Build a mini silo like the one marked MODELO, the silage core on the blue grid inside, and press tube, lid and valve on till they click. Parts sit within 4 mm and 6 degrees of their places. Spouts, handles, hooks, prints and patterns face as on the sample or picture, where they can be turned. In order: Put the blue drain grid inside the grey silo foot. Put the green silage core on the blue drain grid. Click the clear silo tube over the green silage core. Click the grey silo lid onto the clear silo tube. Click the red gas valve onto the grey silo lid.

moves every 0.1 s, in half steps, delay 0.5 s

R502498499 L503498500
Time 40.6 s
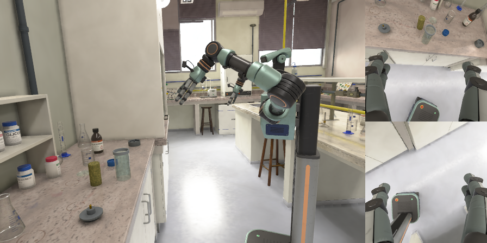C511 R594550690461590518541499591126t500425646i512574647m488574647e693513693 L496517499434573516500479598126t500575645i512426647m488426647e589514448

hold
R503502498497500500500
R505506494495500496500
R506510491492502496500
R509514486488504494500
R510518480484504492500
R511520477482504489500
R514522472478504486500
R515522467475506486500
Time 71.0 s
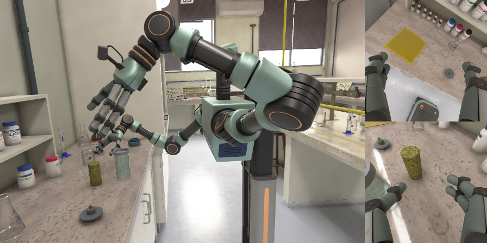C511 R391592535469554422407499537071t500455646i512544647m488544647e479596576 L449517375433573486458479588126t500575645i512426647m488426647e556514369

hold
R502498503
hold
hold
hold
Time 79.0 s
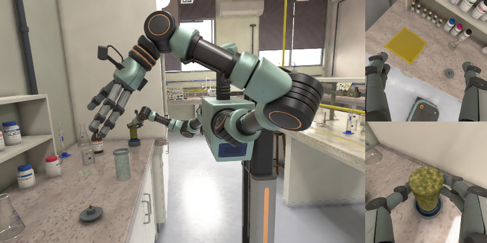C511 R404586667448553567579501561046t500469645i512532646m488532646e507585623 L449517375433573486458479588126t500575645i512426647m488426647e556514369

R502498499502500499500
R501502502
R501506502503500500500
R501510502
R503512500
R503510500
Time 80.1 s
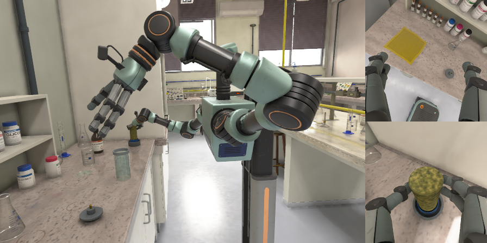C511 R403589668448552568579500561046t500469645i512532646m488532646e508586622 L449517375433573486458479588126t500575645i512426647m488426647e556514369

Rt500506499i500495499m500495500
Rt500499500i500499500m500499500
R503496500t500499500i500502500m500501500
Rt500498500i500503500m500503500
Rt500497500i500504500m500504500
Rt500492500i500507500m500507500
Rt500493500i500505500m500505500
hold
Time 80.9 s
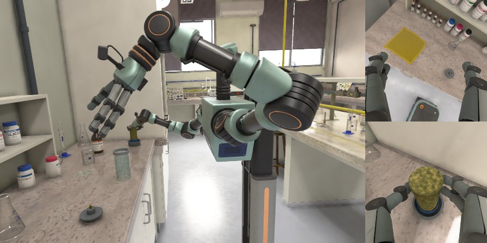C511 R403589667448552568579500561050t500467645i512533646m488534646e508587622 L449517375433573486458479588126t500575645i512426647m488426647e556514369

hold
hold
hold
hold
R507490493
R514480482t500496500i500504500m500504500
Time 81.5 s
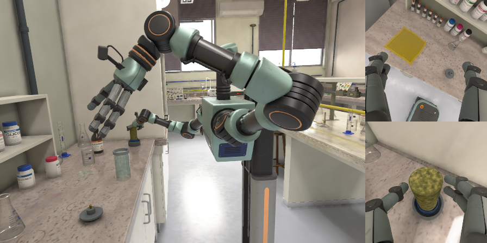C511 R403589667448552568579500561063t500459645i512539646m488540646e508586622 L449517375433573486458479588126t500575645i512426647m488426647e556514369

R525468462500496500500t500488500i500513500m500513500
R532460442500490500500t500484500i500516500m500516500
R528470423499480498500
R519484410499470498500
R512496405500464497500
R510500404499462498500
R509500407499462498500
R509498407499460498500
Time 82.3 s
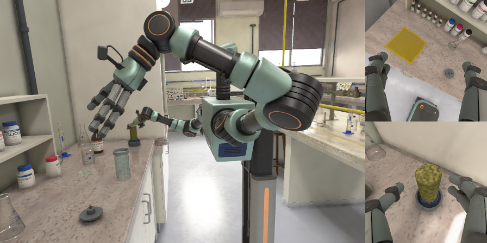C511 R408583658445552566576499565089t500446646i512552647m488553647e515582627 L449517375433573486458479588126t500575645i512426647m488426647e556514369

R509498407499462498500
R509498407499462498500
R508500405499460498500
R508500405499462498500
R509498407499462498500
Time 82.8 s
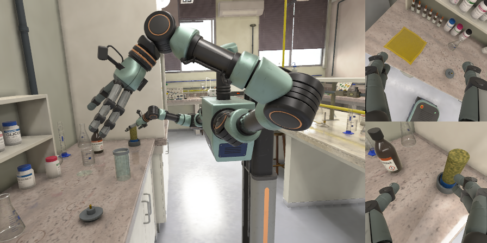C511 R411582629426553541548498588096t500442645i512556647m488556647e525570636 L449517375433573486458479588126t500575645i512426647m488426647e556514369

R509496410499462498500
R513498412499462498500
R515500408499462498500
R517498408499462498500
R519498410499462498500
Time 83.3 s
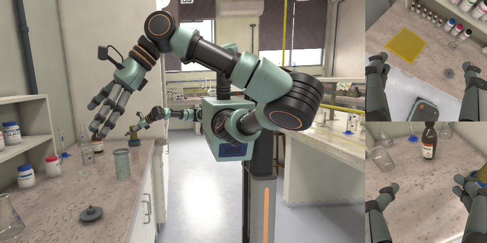C511 R412582605417554516518498598097t500442645i512556647m488556647e527567637 L449517375433573486458479588126t500575645i512426647m488426647e556514369

R520498409499462498500
R521500410499462498500
R526500410499462498500
R529500410500462500500
R528498413500462500500
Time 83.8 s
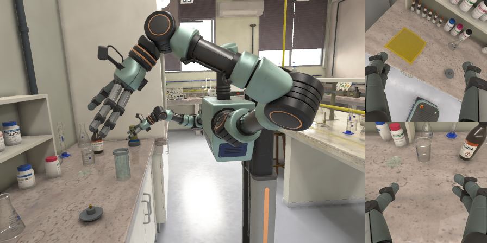C511 R416582578418555484480498598097t500442645i512556647m488556647e523582630 L449517375433573486458479588126t500575645i512426647m488426647e556514369

R530500412500462497500
R528498416500464497500
R525498422499466498500
R521500443499474498500
R514500468500486500500
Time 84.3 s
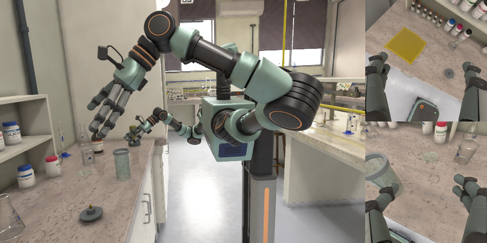C511 R422583555428556459450499587097t500442645i512556647m488556647e514602611 L449517375433573486458479588126t500575645i512426647m488426647e556514369

R508498487500494500500
hold
hold
R501500502
hold
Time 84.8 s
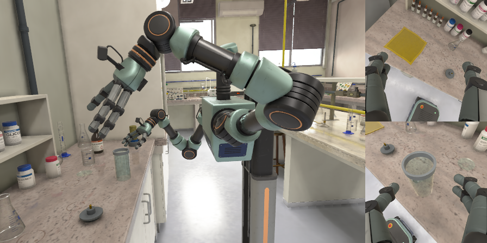C511 R428583535443557441428500569097t500442645i512556647m488556647e506613588 L449517374433573486458479588126t500575645i512426647m488426647e556514369

hold
hold
R502498503
R500500500
R493506493
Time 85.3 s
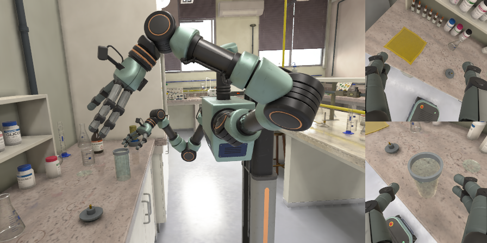C511 R429583534444557440427500568097t500442645i512556647m488556647e506613587 L449517375433573486458479588126t500575645i512426647m488426647e556514369

R483514483
R476522473
R472526468t500506500i500495500m500495500
R472526468
R478522474t500512500i500488500m500488500
R484516482498500501500i500488500m500488500
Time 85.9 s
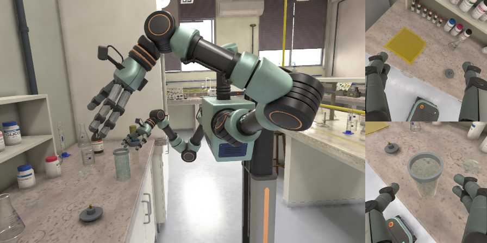C511 R427585532444557440427500568097t500442645i512556647m488556647e505615581 L449517375433573486458479588126t500575645i512426647m488426647e556514369

R490510490t500507500i500488500m500488500
R498504497500500500500t500504500i500488500m500488500
Rt500500501i500496500m500496500
Rt500518498i500486498m500486498
Rt500535493i500475495m500475495
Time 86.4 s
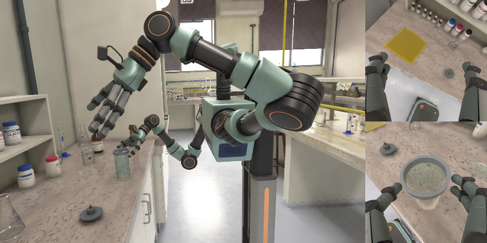C511 R420591524444557439426500568079t500452645i512547646m488548647e505618562 L449517374433573486458479588126t500575645i512426647m488426647e556514369

Rt500539490i500471494m500471494
Rt500542487i500466491m500466491
R502492503i500465491
R501480504t500541488
R500462510498502501500
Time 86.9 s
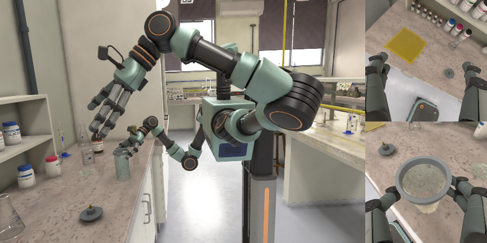C511 R419592523444556439426500568068t500455645i512540646m488540646e505618561 L449517375433573486458479588126t500575645i512426647m488426647e556514369

R501444519498506501500
R501438542500514500500
R497446571500526500500
R494460591500534500500
R493464599500536500500
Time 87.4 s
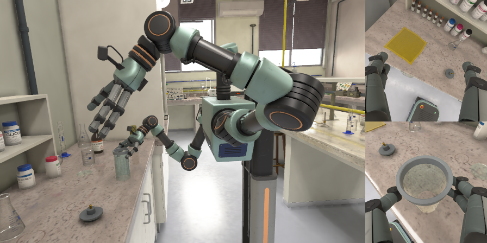C511 R419589523444557439427500568066t500456645i512540646m488540646e502616562 L449517375433573486458479588126t500575645i512426647m488426647e556514369

R494466598500536500500
R493466599501538502500
R492466597500538503500
R493464596498536501500
R494464598500536500500
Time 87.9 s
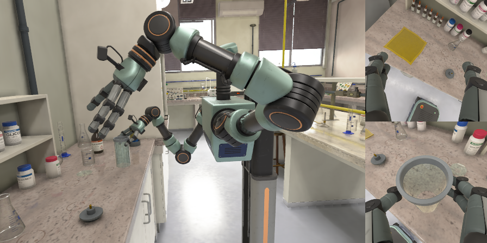C511 R417576540433557452442500582066t500456645i512540646m488540646e497609584 L449517375433573486458479588126t500575645i512426647m488426647e556514369

R493466596500536500500
R490468596500536500500
R490466599500538500500
R492466597501538502500
R492464597501538502500
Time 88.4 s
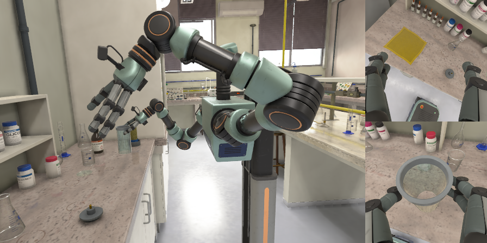C511 R414567567421557478473500596066t500456645i512540646m488540646e501594612 L449517375433573486458479588126t500575645i512426647m488426647e556514369

R492464597500538500500
R492466597500538500500
R492470597500536500500
R492472597500536500500
R491476600501538502500
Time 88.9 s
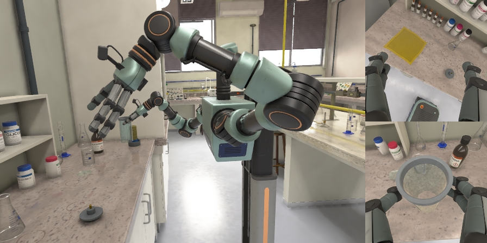C511 R411559593418556506507500600066t500456645i512540646m488540646e505581624 L449517375433573486458479588126t500575645i512426647m488426647e556514369

R490482596503538500500
R490486596502538499500
R490488596500536500500
R489494597501536502500
R488498600501538502500
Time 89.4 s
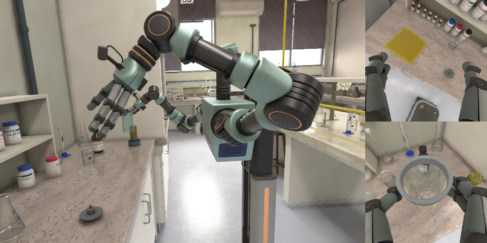C511 R408551620424557532540501592066t500456645i512540646m488540646e500576624 L449517375433573486458479588126t500575645i512426647m488426647e556514369

R489502594501536502500
R490504589503532500500
R493506569503526500500
R497504547501518502500
R499500526501510502500
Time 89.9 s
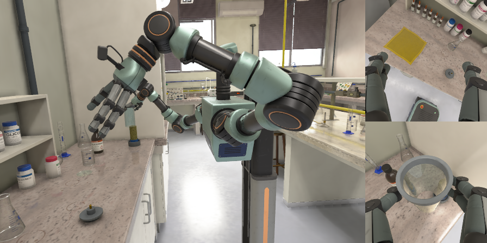C511 R405549647440557556569500573066t500456645i512540646m488540646e492574619 L449517375433573486458479588126t500575645i512426647m488426647e556514369

hold
hold
hold
hold
R504504499499500498500
